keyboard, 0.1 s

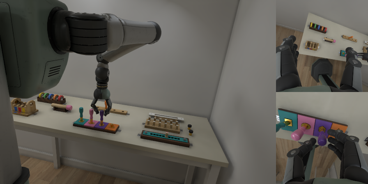R -179 412 853, 0 100 1, 99 0 11, 31, tips 0 -25 145, 23 23 146, 0 24 147, -23 23 147. L -730 81 912, 24 77 60, 97 -25 -7, 126, tips 0 76 145, 23 -74 147, 0 -74 147, -23 -74 147. Base. Camera 520, 3 30 95, 100 -9 0

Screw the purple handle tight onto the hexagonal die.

R> f1 q12
